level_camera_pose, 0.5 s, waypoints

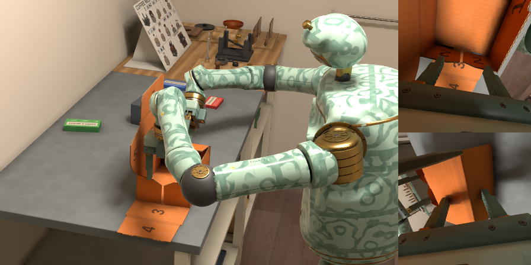R 2 840 1713, -16 72 -67, 16 69 70, 64. L -43 833 1501, 0 100 1, 98 0 -22, 76. Base. Camera 1781, 2 42 91, 100 -5 0
R500710678484572433516569570064 L489708625500600501598500478076 B500500500

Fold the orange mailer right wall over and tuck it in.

R498714677478584450513553584064 L489711625499600501598501478075
